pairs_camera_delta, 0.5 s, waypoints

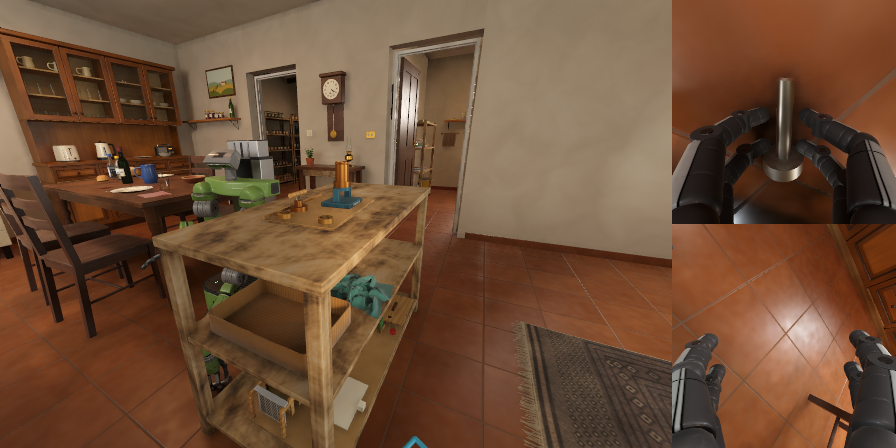R -883 245 1308, -33 87 -37, -78 -47 -41, 126, tips 18 -74 147, 18 74 147, -18 74 147, -18 -74 147. L -538 738 1218, 18 93 31, -9 -30 95, 29, tips 19 22 147, 18 -22 147, -18 -22 147, -18 22 147. Base. Camera 1083, -2 -95 -30

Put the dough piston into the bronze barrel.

R: position x=+0 y=+0 z=+0 rotation rx=-0.1 ry=+0.0 rz=+0.0 | L: position x=+0 y=+0 z=+0 grip=-17 thumb thumb_x=+0 thumb_y=-9 thumb_z=+0 index index_x=+0 index_y=+9 index_z=+0 middle middle_x=+0 middle_y=+8 middle_z=+0 ring ring_x=+0 ring_y=-8 ring_z=+0 | base forward=+0 left=+0 turn_left=+0.0
